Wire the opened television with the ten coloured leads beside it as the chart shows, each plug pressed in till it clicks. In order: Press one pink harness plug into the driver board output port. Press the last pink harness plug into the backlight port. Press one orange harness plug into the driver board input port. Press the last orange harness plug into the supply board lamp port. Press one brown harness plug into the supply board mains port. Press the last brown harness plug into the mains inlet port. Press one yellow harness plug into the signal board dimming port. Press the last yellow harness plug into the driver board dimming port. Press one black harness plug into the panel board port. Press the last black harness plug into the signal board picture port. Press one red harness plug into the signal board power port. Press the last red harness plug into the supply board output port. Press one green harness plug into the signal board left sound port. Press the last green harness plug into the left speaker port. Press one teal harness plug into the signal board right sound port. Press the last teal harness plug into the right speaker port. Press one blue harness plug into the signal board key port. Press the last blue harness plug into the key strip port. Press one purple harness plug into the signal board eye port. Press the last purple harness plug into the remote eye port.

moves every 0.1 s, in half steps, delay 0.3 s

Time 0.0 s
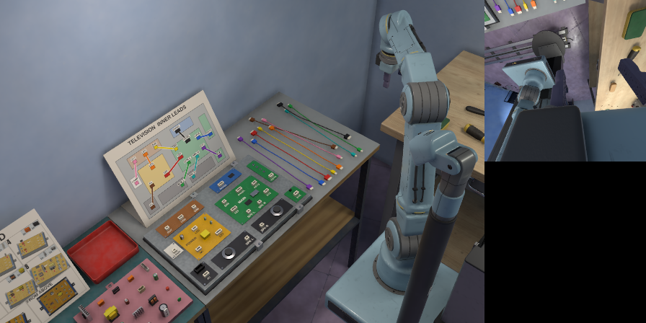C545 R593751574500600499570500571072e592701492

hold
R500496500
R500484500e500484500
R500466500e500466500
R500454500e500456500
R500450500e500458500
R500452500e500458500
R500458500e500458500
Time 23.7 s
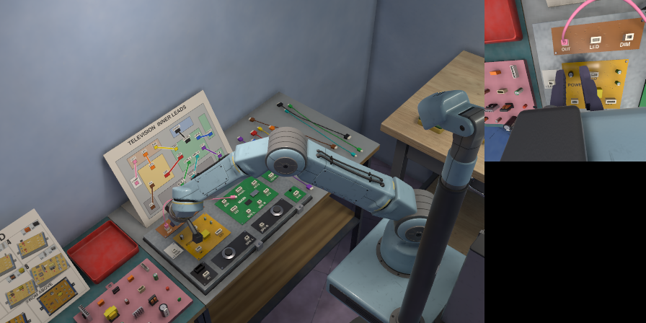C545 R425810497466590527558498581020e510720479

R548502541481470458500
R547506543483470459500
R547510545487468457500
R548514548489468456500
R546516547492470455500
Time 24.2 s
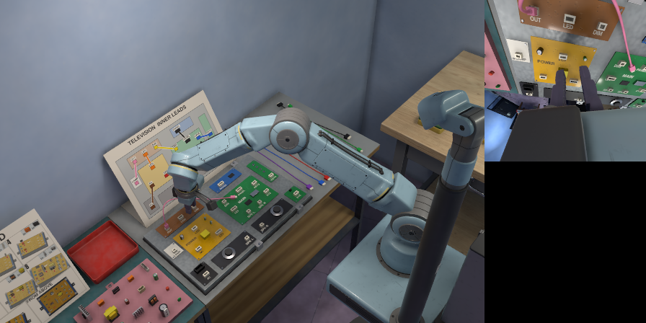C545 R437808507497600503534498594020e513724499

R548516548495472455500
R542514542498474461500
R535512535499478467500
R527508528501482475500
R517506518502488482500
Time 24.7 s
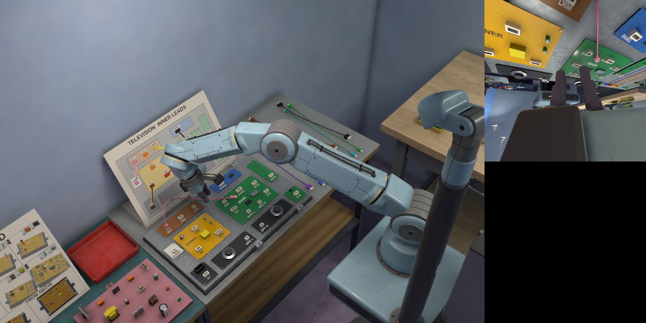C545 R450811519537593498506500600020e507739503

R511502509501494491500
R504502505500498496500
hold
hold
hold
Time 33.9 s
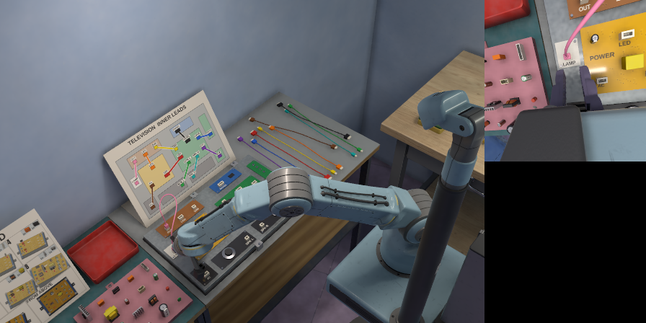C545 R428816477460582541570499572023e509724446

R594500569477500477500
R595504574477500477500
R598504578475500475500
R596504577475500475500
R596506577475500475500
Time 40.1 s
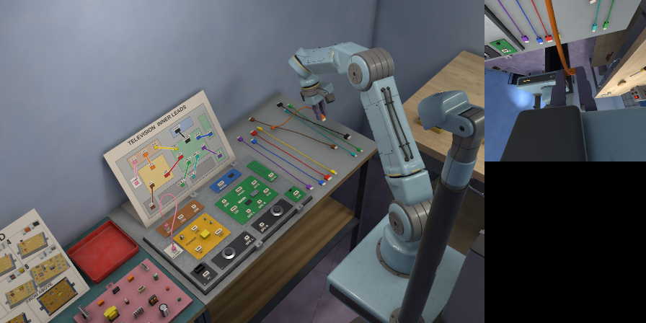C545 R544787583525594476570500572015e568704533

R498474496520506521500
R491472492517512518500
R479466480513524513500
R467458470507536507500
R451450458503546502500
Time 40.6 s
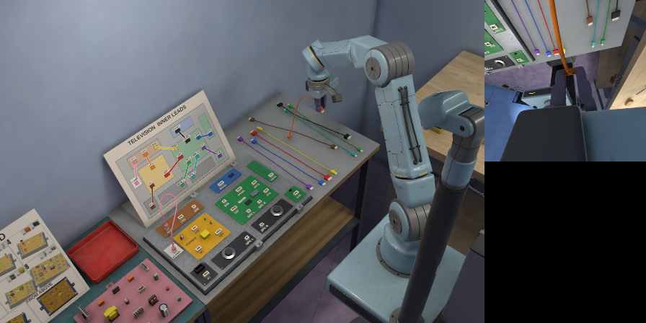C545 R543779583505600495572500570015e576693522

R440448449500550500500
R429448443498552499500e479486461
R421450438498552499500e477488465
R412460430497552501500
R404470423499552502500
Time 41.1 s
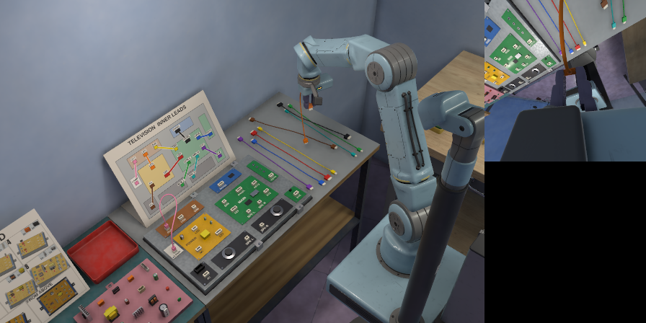C545 R531766572500600500593500537015e574686510

R396484418500554500500
R392494413498554499500
R388500411497554501500
R391500414499552502500
R395500422499552502500
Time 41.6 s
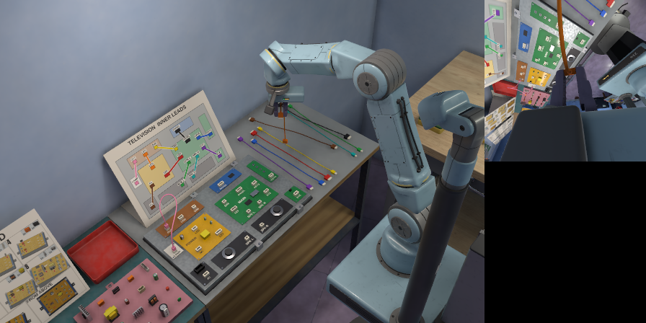C545 R505758552500600500599500487015e566685501

R401500432500554500500
R413502447500554500500
R424504459499552502500
R436516475499552502500
R442532483499550502500
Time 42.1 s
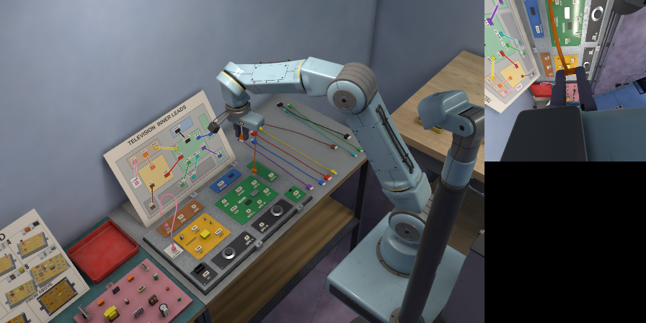C545 R476757531501600500581500441015e549689495

R457552490500534500500
R467566492500516500500e468528511
R470572491500486500500
R473568491500456500500
R467560485501438503500
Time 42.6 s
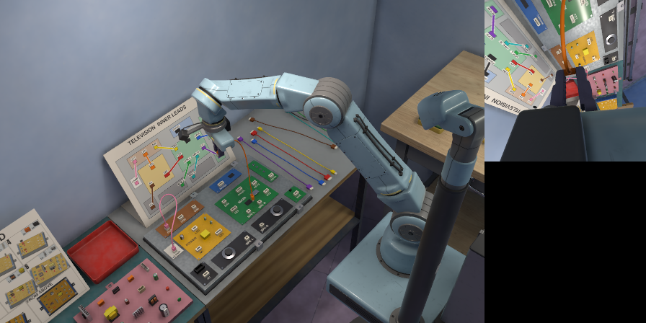C545 R461766525501600500551500414015e535698493

R460554485501430503500
R459550487500428500500
R458550484500426500500
R458548484502428501500
R459548482502428501500
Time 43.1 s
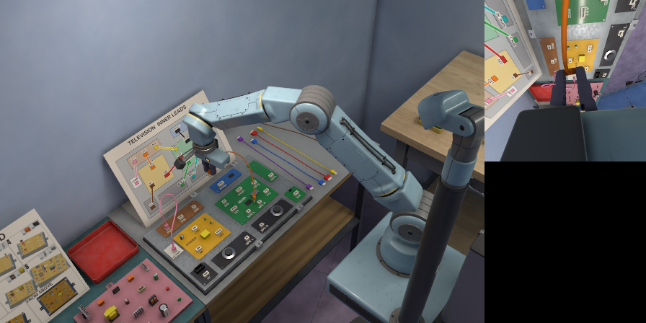C545 R452783522500600500585500447015e527706497

R459548482504428500500
R459546482511428502500
R460548481524428507500
R462548482534430514500
R464546483539438521500e493494473
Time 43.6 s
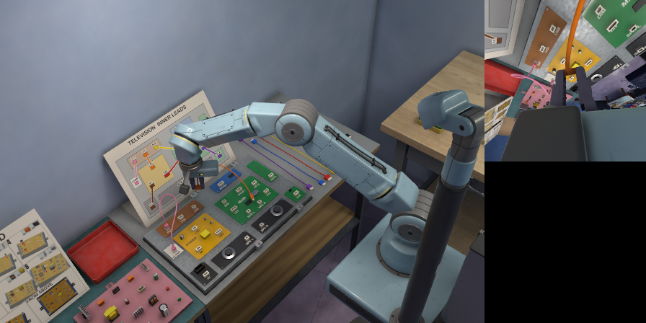C545 R441796517500600502599500513015e517718500

R463546484542446528500e495490466
R466544486540462531500
R470544488535478531500
R473544495527490528500
R477538503520498521500
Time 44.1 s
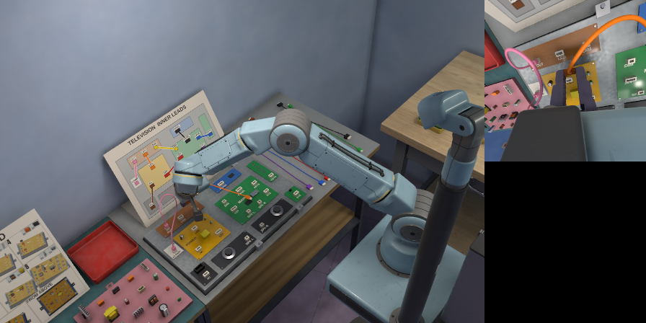C545 R430810513475593528575500566015e513721494

R486526508511500513500
R493514507506500506500
R499506506
hold
hold
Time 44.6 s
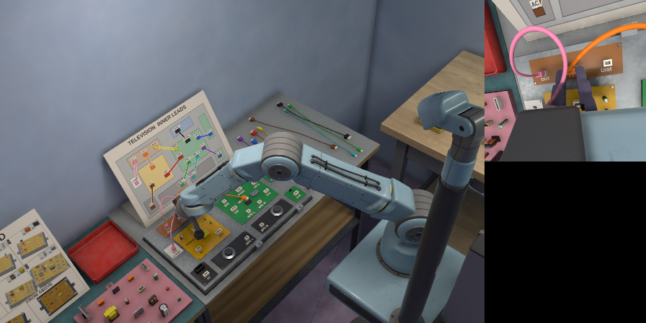C545 R424819513456579542569500572015e507725477

hold
hold
R502504501500502500500
R502506501
R500508500
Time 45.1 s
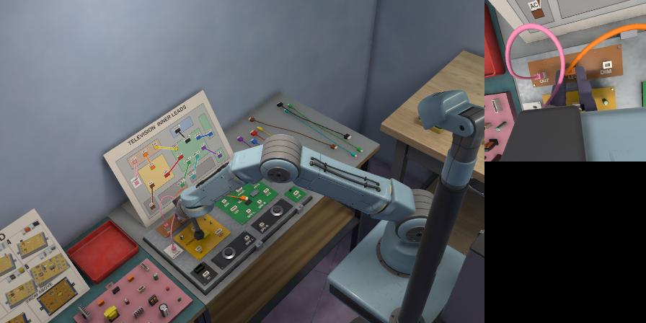C545 R424820513456579543569500572015e506726476

R500508500501500498500
R500510500
R500510500
R500512500
R500514500
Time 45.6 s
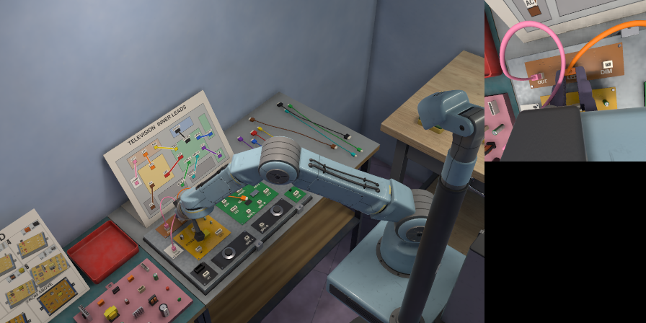C545 R424822513457579544570499571015e505727475

R500512500
R500512500
hold
hold
R502516501
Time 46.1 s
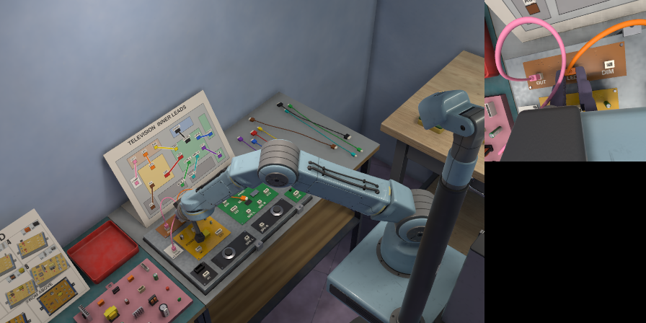C545 R424823513456578544570499571015e505728474

R502520501
R500522500
R500522500
R502518501
R502516501498500499500
R502512501
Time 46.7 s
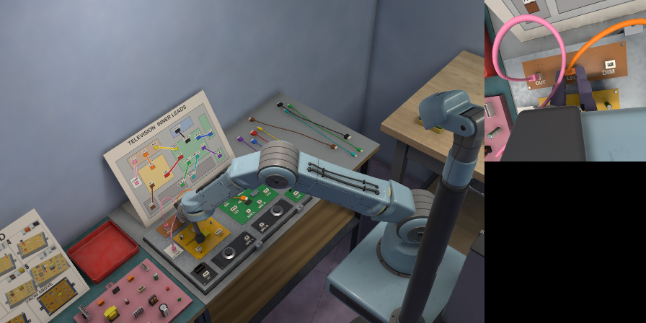C545 R424824513456578544570499571015e504729473

R500506500
hold
hold
R500500500500500500500
hold
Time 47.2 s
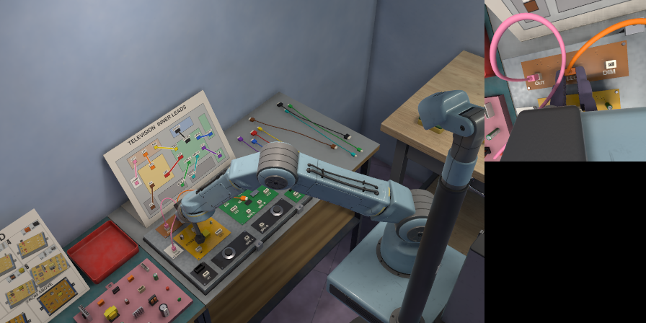C545 R424824513456578544570499571015e504729473

hold
hold
R500500500500500500510
hold
hold
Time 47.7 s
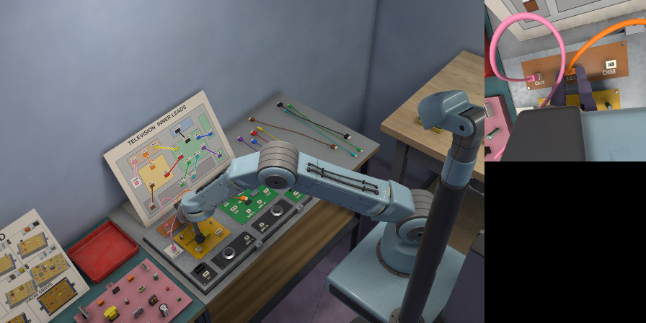C545 R424824513456578544570499571015e504729473

hold
hold
R504498498
R507494493498500499500
R516476482496498495500
R524454472491494492500
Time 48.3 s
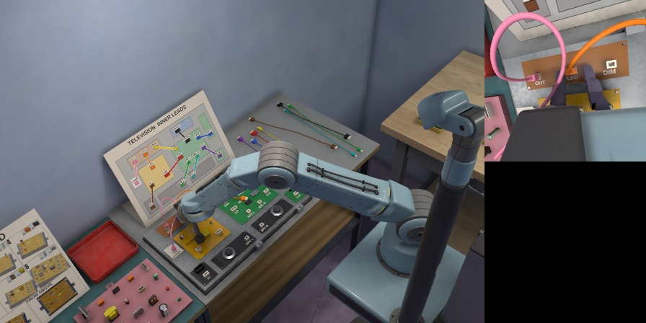C545 R424824513456578544570499572025e504729473

R534440471485488486500
R541442478481484477500
R541456494478478470500
R537474509477476469500
R534486521476474467500e527516601
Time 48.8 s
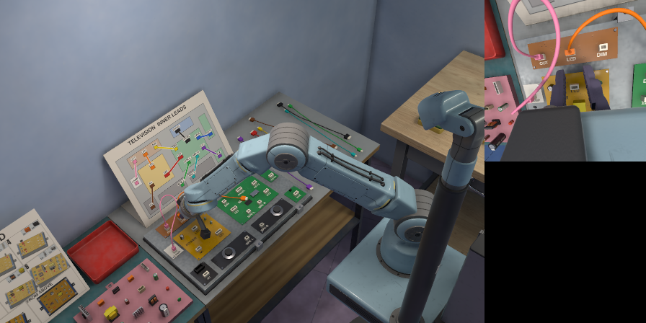C545 R430814507461585535566499576025e511719479

R537490525475472461500
R540496531475472457500
R540502534476470455500
R541508537479470454500
R543512538483472452500
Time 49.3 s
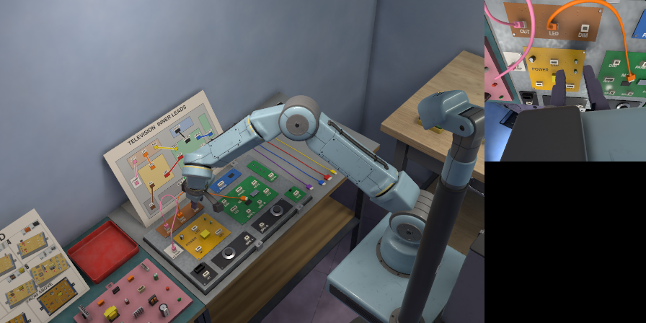C545 R441808511486599509546498589025e519718504

R543516540487472452500
R543516540490470452500
R540514538490472454500
R532512531493478461500
R525510525497484470500
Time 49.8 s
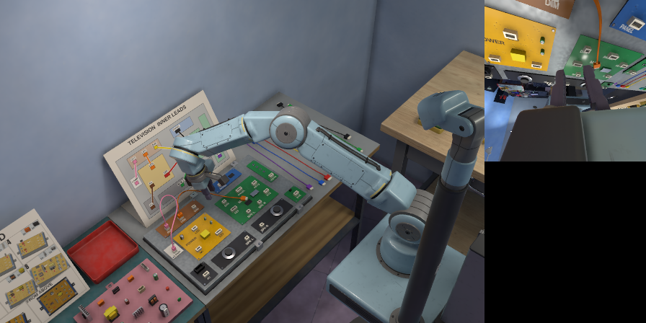C545 R452810521529596495521499598025e514732511

R516506517500488481500
R509504508499494490500
R505500503500498496500
hold
hold
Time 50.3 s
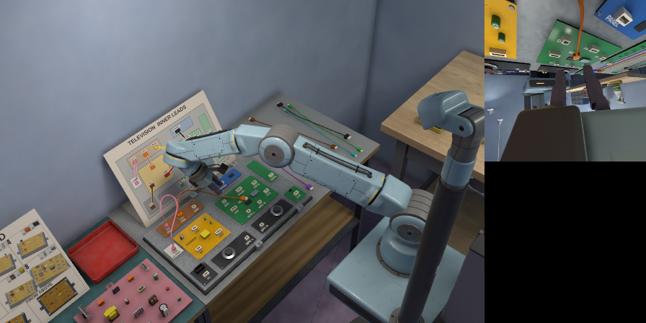C545 R459812528555584497505500600025e506746508

R509504501499502495497
R520510503498504487500
R537518504498508476500
R552522503498512468500
R556528504496514467500
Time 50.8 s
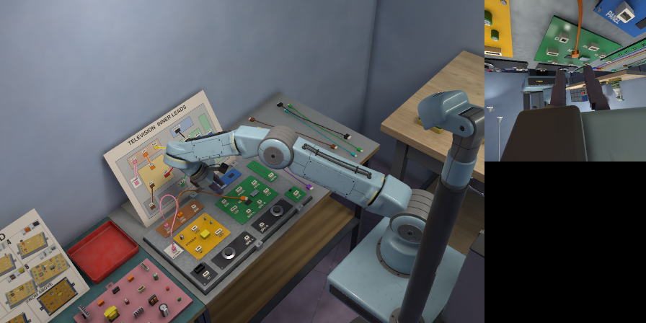C545 R461813528558581497505500600023e506747507

R553532505497512470500
R538536502496508479500
R523534500497504489500
R512528500
R504520500
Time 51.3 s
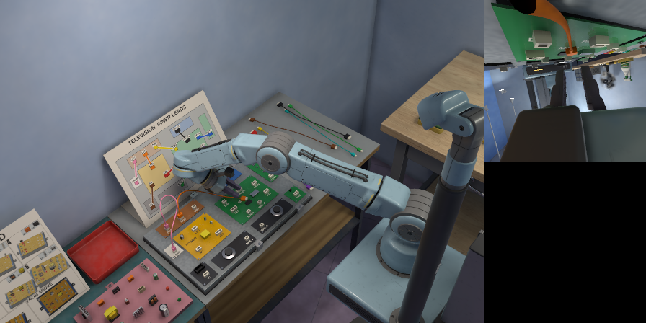C545 R474820529577563488516500599022e504753509

R500514500
R500508500500500500478
hold
hold
hold
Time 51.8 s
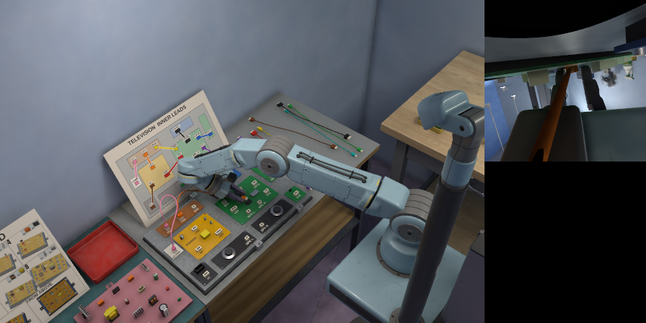C545 R476826529578561486517500599022e504758510

hold
hold
hold
hold
R498492499
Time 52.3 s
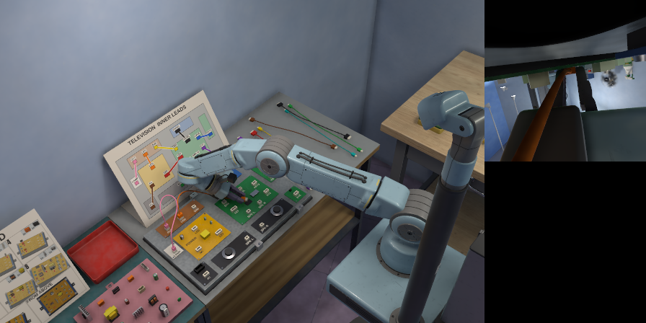C545 R476826529578561486517500599015e504758510

R495482497502500501500
R490472489502502508500
R483468482503506518500e518452513
R476472478507512530500e530436520
R469480474510518541500
R463484468511520547500
R461484467515520549500
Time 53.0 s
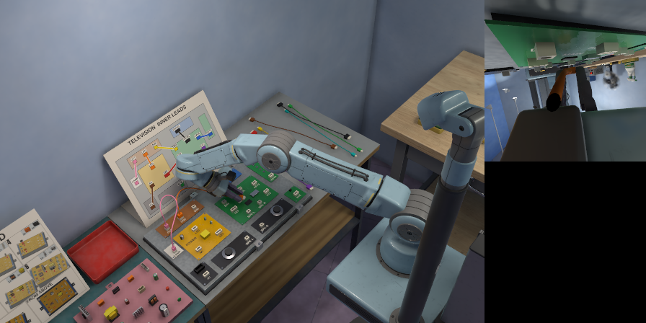C545 R474821527574566486519500598015e506752511

R460486469516520550500
R460486469517520548500
R459486471520520547500
R459488471521520546500
R458492470523520547500
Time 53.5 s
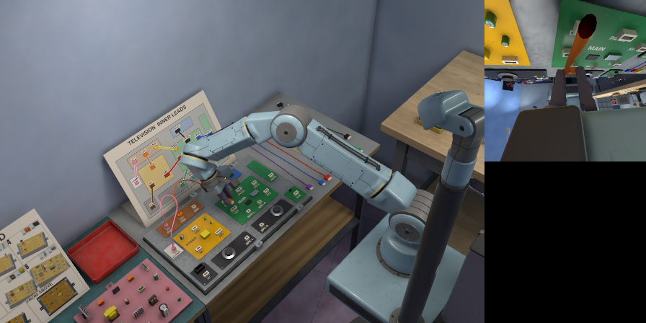C545 R464817519538591486535499594015e516732514

R458494470526520546500
R457498467528520543500
R457500467527518540500
R460502469525516536500e481476409
R466502475523514531500e478486402
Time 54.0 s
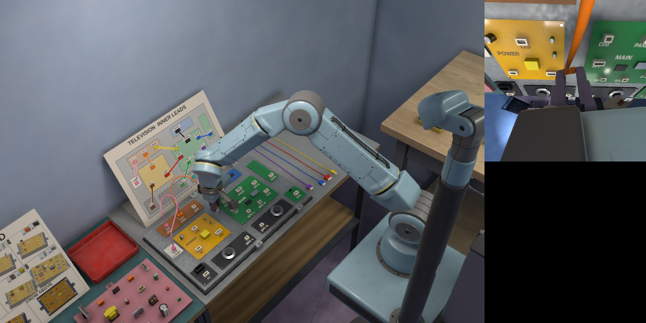C545 R453814511494600504552500585015e522716506

R469502478523514528500e475496391
R470504480522512525500e473508387
R471508482521512522500e471520382
R473514491517510518500e471532393
R475520499513506513500e471540412
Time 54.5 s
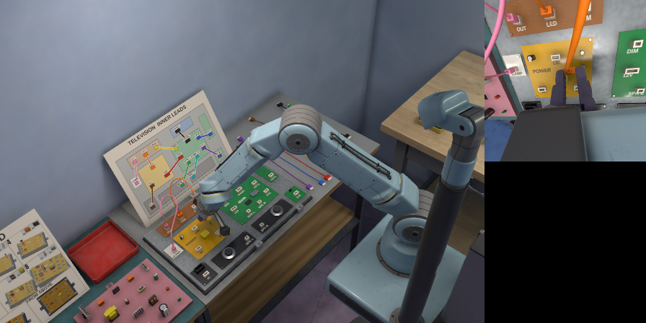C545 R443815503466590528564500577015e518711482

R481520505509504508500
R488516504
R495510504
hold
hold
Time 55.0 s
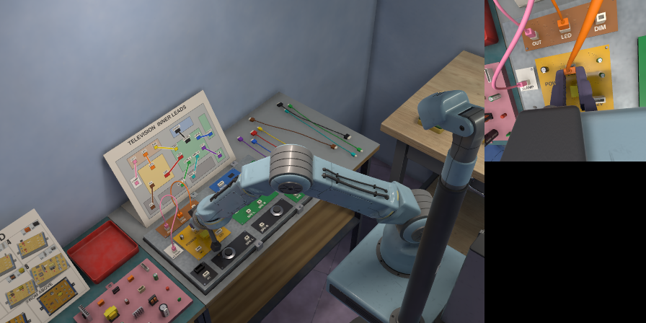C545 R437819501456579542570500572015e511718458

hold
R500504500501500498500
R500506500
R500506500501500498500
R500506500
R500510500
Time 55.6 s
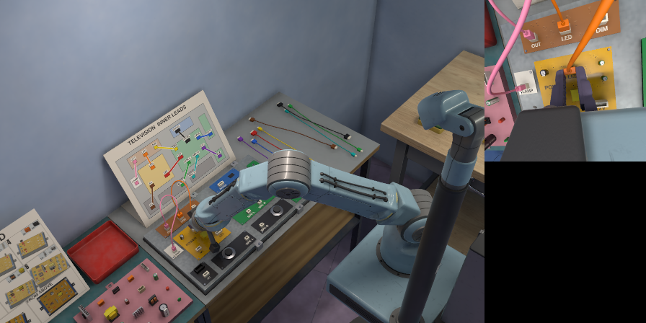C545 R436820501456579543570499572015e510720457

R500512500
R500512500
R500514500
hold
hold
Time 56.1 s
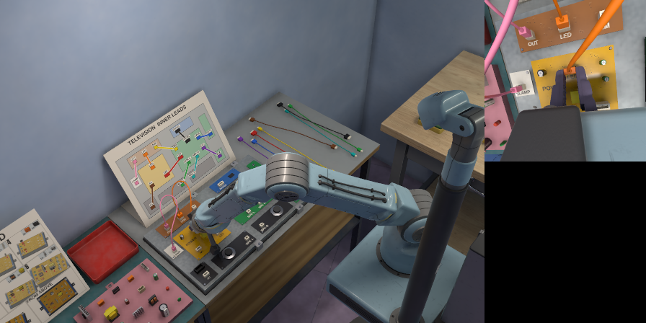C545 R436822501457579544570499572015e509722456

hold
R500514500
R500520500
R500522500
R499520502
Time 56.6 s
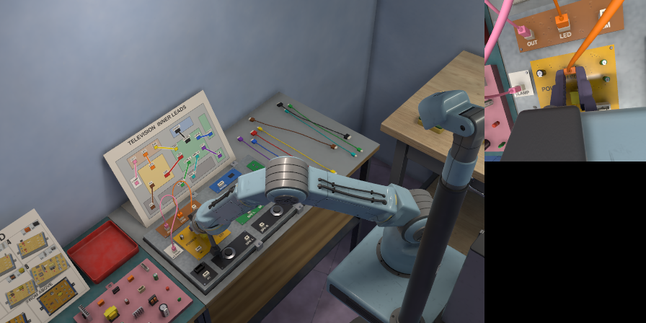C545 R436823501456578544570499572015e508723455

hold
hold
R500510500
R500506500
hold
hold
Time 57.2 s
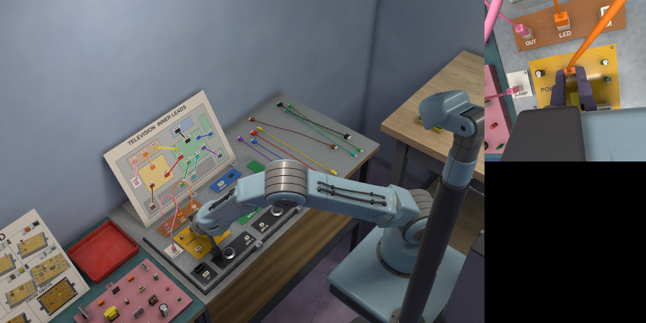C545 R436824501456578544570499572015e508724453

R500500500500500500500
hold
hold
hold
R500500500500500500510
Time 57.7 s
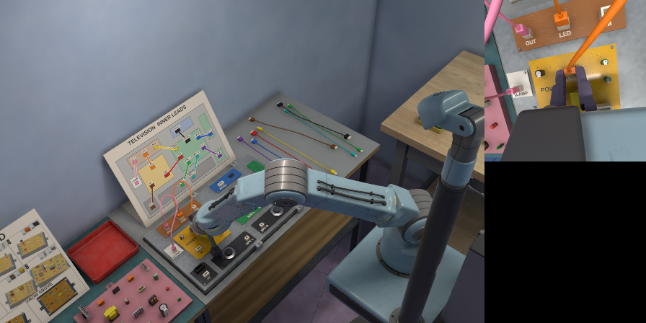C545 R436824501456578544570499572015e508724454

hold
hold
hold
hold
R501498498
R504494493498500499500
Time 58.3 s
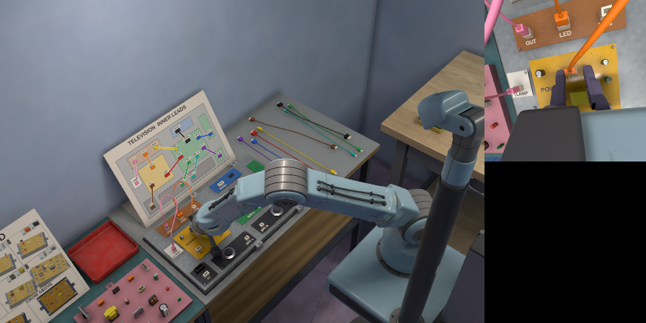C545 R436824501456578544570499572025e508724454

R515478483494498494500
R526456473490498489500
R541444478486496484500
R555444491480494479500
R570460524477494477500e558446608
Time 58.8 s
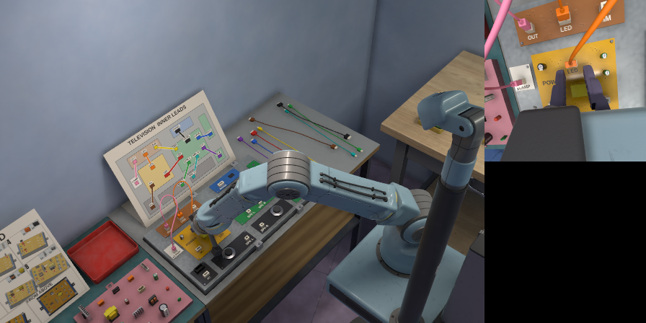C545 R438821499458581542569499572025e510720457

R580480553478494475500e552462600
R585496568476492474500e546476594
R588504579476492474500e544486593
R588506582476494474500e545496595
R592506584477494472500e547502599
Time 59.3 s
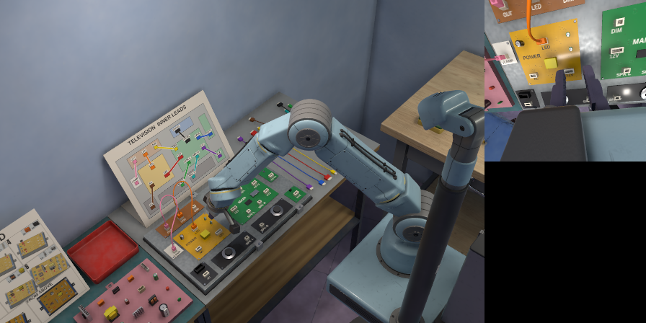C545 R456810504475594524566498575025e524704482

R591506586477494472500
R592506584477494472500
R592510584478494470500
R591512586480494471500
R589516585482494472500
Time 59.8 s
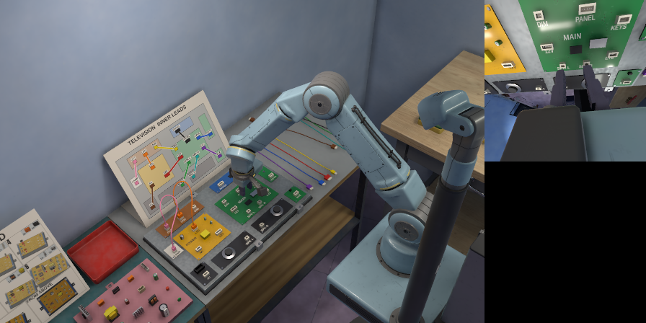C545 R480812526499600502561499579025e536703507

R592518584482494472500
R590520583482494472500
R591522586482494472500
R589522585482494472500
R591524586482494472500
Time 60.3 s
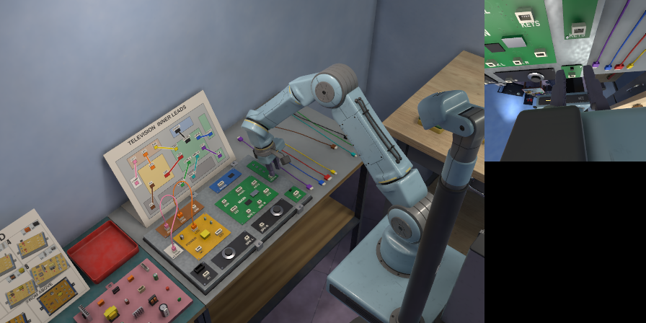C545 R505815549525595484556499583025e544710525

R591524586483494471500e509564555
R592522584483492471500
R588520582484492472500
R587520581484494472500
R576518572487496476500
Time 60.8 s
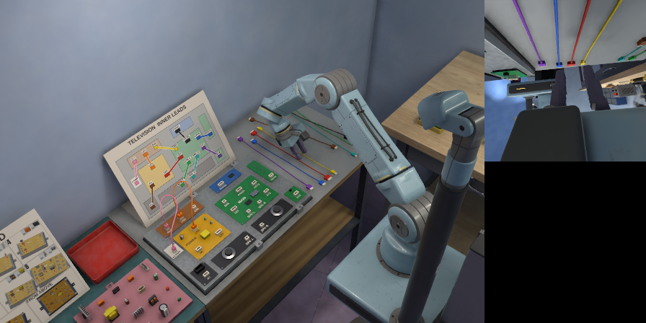C545 R530821572549582470552500586025e547725540

R562516559489496479500
R544510543493496484500
R527506526496496491500
R513502513498498496500
hold
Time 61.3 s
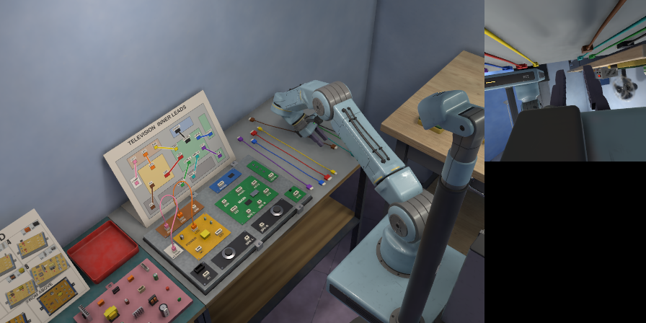C545 R550826591567564463548500588025e547744551

hold
hold
R507504497500504500495
R514510497501510498500
R523518497499516497500
R524524496498518499500
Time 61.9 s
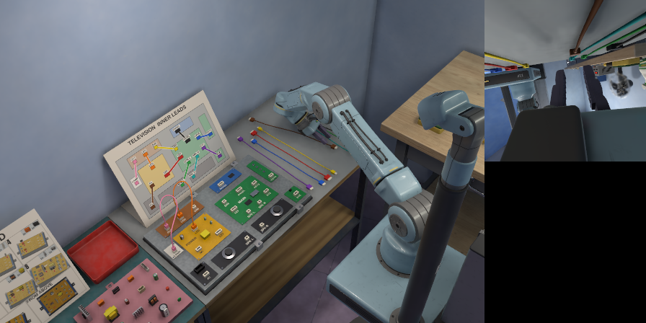C545 R552826593569562463547500588025e547748552

R518526497500514500500
R508522498500508500500
R503516499
R503518499499500502480
hold
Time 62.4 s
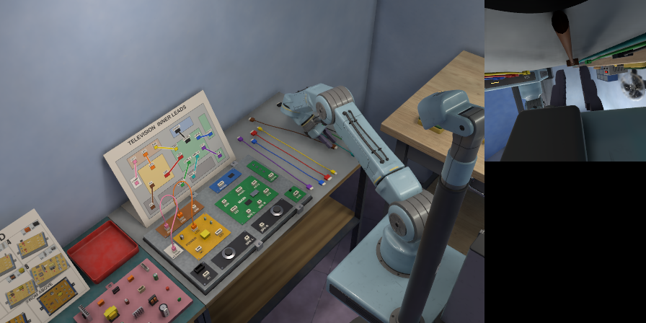C545 R557831592565561454558500582020e550752555

R500502500500500500500
hold
hold
hold
hold
